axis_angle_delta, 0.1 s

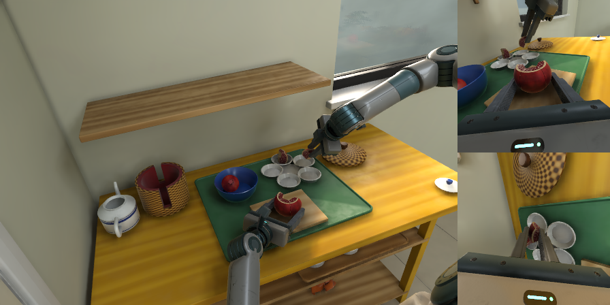R 704 -184 97, 60 -18 -78, -65 46 -61, 25. L 588 53 38, 36 -89 -26, -93 -38 0, 85. Base. Camera 85 535 697, 73 -43 -53, -55 -83 -10

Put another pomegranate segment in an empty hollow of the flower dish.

right position: 1.0 -0.2 -1.4; gripper: 2.0
left position: 0.0 0.0 0.0; gripper: 8.0
base: 0.0 0.0 0.0
